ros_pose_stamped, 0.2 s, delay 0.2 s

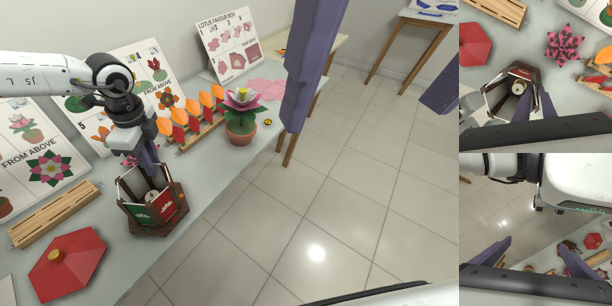R 263 -155 448, 0 0 -100, 0 100 0, 128. L 500 131 122, 0 0 -100, 96 -27 0, 22. Base. Camera 147 -14 543, 65 -12 -75, -18 -98 0
right_pose: {position: {x: 0.2628, y: -0.1553, z: 0.4483}, orientation: {x: 0.000, y: -1.000, z: 0.000, w: 0.000}}
right_gripper: {position: 0.1280}
left_pose: {position: {x: 0.4996, y: 0.1309, z: 0.1219}, orientation: {x: 0.796, y: 0.605, z: 0.002, w: 0.000}}
left_gripper: {position: 0.0218}
base: {forward: 0.0000, left: 0.0000, turn_left: 0.000}

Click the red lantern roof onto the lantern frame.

right_pose: {position: {x: 0.2624, y: -0.1554, z: 0.4486}, orientation: {x: 0.000, y: -1.000, z: 0.000, w: 0.000}}
left_pose: {position: {x: 0.4930, y: 0.1399, z: 0.1651}, orientation: {x: 0.801, y: 0.598, z: 0.002, w: 0.000}}
left_gripper: {position: 0.0472}
